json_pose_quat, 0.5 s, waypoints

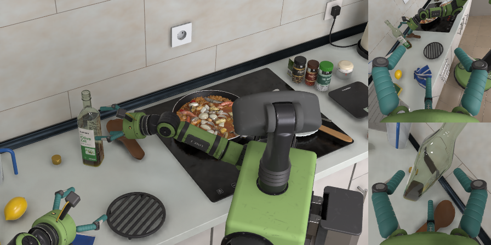R 626 -406 142, 97 0 -26, 23 -50 83, 102. L 467 87 322, -17 -90 -39, -98 12 13, 102. Camera 13 926 1376, 19 -74 -64, -97 -26 1
{"right": {"position": [0.626, -0.406, 0.142], "rotation": [0.302, 0.688, 0.397, 0.527], "gripper": 0.102}, "left": {"position": [0.467, 0.087, 0.322], "rotation": [0.448, 0.579, -0.601, 0.320], "gripper": 0.102}}

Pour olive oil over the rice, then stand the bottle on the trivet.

{"right": {"position": [0.677, -0.406, 0.128], "rotation": [0.303, 0.688, 0.397, 0.527]}}
